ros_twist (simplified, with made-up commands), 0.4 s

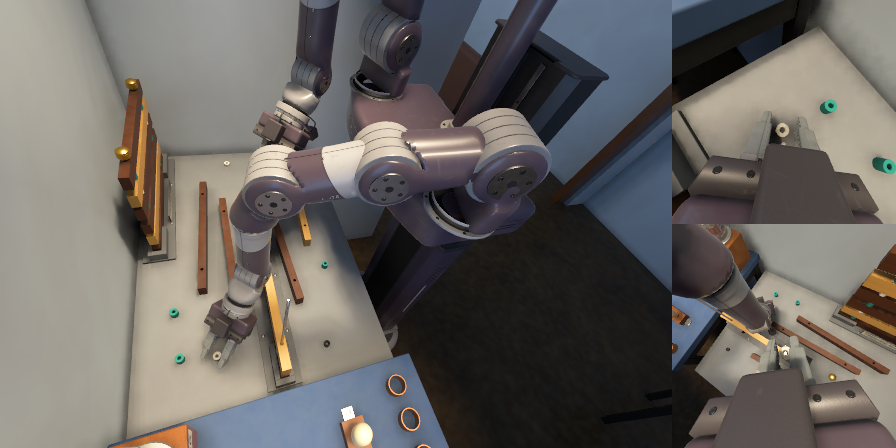R 354 -39 1064, 51 42 -75, 64 -77 0, 18. L 494 197 750, 46 47 -75, 71 -71 -1, 35. Base. Camera 433 435 1522, -33 -55 -76, -93 30 19

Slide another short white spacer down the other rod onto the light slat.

right_twist: {linear: {x: -0.001, y: 0.000, z: -0.127}, angular: {x: 0.00, y: 0.00, z: 0.00}}
right_gripper: {position: 0.012}
left_twist: {linear: {x: 0.000, y: 0.000, z: -0.001}, angular: {x: 0.00, y: 0.00, z: 0.00}}
left_gripper: {position: 0.014}
cmd_vel: {linear: {x: 0.000, y: 0.000}, angular: {z: 0.000}}
